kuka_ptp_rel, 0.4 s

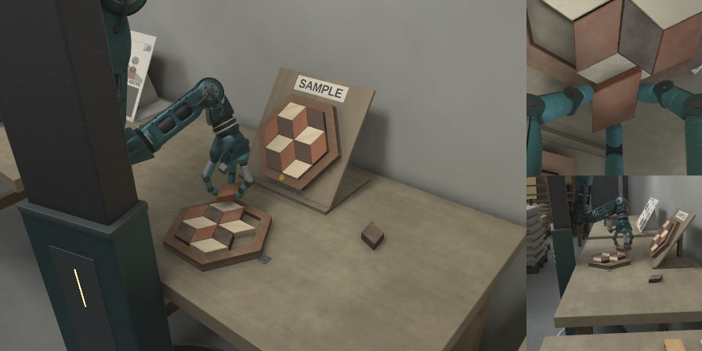R joints 31 -20 134 -30 -99 -119, 219 -125 72, 4 13 -99, 18 97 14, 46, tips 0 -32 152, 29 17 151, -25 14 152. Torso joints 787. Base. Camera -704 -698 747, 76 40 -51, 44 -90 -4

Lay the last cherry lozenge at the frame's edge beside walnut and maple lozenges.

PTP_REL {A1 33.75, A2 1.76, A3 -1.34, A4 12.15, A5 9.69, A6 -25.41}
GRIP(31.3)
SET_index({index_x 0.0, index_y -1.0, index_z 0.6})
